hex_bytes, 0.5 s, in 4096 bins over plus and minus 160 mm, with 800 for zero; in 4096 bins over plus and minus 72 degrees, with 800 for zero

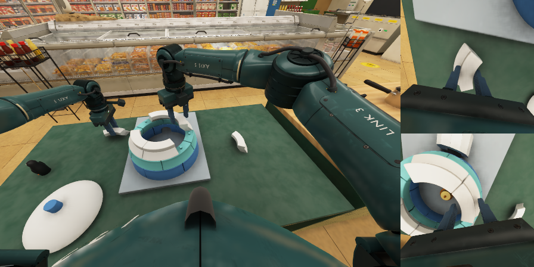R -80 328 406, 0 100 0, 77 0 64, 49. L -407 442 452, 0 100 -1, 11 -1 -99, 32. Base. Head 0 46. Camera 481, 0 72 70, 100 0 0

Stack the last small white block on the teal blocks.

62FA1B6CE7FB7FE8B482587C8444678058027A2FF6800800800800800
